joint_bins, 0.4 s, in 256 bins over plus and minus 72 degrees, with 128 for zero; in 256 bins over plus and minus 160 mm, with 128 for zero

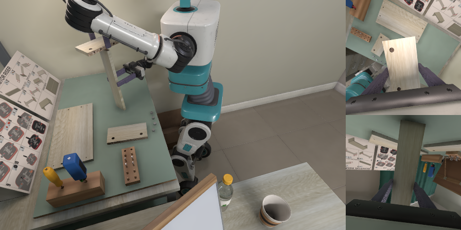R joints 18 29 -53 109 -87 11 119, 432 98 958, 42 91 0, -91 42 0, 70. L joints 124 24 -98 85 121 -99 127, 448 95 1169, 0 0 -100, 91 -41 0, 100. Torso joints 383. Base. Camera -105 863 1534, 20 -69 -69, -97 -25 -4

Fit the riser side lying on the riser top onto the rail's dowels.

128 128 128 128 128 128 128 119 126 129 127 130 127 130 129 179 128 128 128 128
